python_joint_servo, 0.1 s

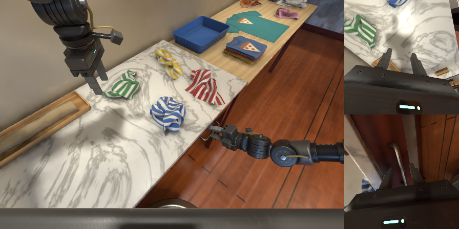R joints 53 53 -112 107 19 -13 -32, 489 -189 741, 58 64 -50, -34 -37 -87, 42. L joints 128 29 -116 115 -70 27 82, 473 215 1063, 0 0 -100, -100 1 0, 51. Torso joints 707. Base. Head 0 54. Camera 123 0 1393, 58 0 -81, 0 -100 0
right.servo_j([0.934, 0.922, -1.957, 1.867, 0.339, -0.231, -0.555])
right.gripper.move(0.042)
left.servo_j([2.242, 0.508, -2.033, 2.008, -1.223, 0.479, 1.436])
left.gripper.move(0.051)
torso.move(0.707)
base.move(0.000, 0.000, 0.000)
head.move(0.001, 0.950)

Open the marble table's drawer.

right.servo_j([0.933, 0.921, -1.957, 1.866, 0.338, -0.231, -0.554])
right.gripper.move(0.002)
head.move(0.004, 0.950)
